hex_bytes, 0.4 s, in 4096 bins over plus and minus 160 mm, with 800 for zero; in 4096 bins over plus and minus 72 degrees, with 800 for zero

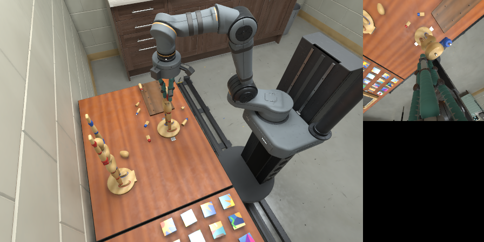R -52 623 612, -1 100 3, -38 -3 93, 18. Base. Camera 920, 0 79 61, 100 0 0

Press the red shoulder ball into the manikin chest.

8037F97FD7FF7FB7FBACE800800800
